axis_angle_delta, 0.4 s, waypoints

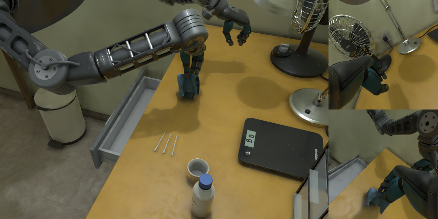R 584 -6 1000, 0 -6 -100, -20 98 -6, 0, tips 14 36 124, 22 49 125, 4 50 125, -12 47 122. L 671 185 1027, 9 13 -99, -86 -50 -14, 15, tips 15 -32 124, 21 -62 125, 4 -62 125, -12 -62 122. Base. Camera 865 -679 1561, -34 62 -71, 88 48 0

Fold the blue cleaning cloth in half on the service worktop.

right position: -2.2 -0.3 2.9; rotation: 0.00 -0.01 -1.00 4.6; thumb: 0.2 1.2 -0.4; index: -0.1 -0.7 -0.3; middle: 0.0 -0.3 -0.1; ring: 0.0 0.0 0.0
left position: 0.0 0.0 0.0; gripper: 1.5; thumb: 0.0 0.0 0.0; index: 0.0 0.0 0.0; middle: 0.0 0.0 0.0; ring: 0.0 0.0 0.0
